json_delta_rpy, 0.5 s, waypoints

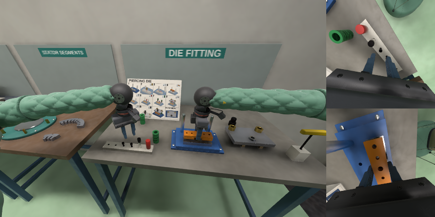R 599 -90 85, 0 -1 -100, -100 -4 0, 40. L 523 243 106, 0 0 -100, -68 73 0, 30. Base. Camera 151 16 474, 86 14 -49, 16 -99 0

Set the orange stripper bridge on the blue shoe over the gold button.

{"right": {"position": {"x": 0.6, "y": -0.9, "z": -14.4}, "grip": 0.00}, "left": {"position": {"x": 0.0, "y": -0.2, "z": 0.1}}}
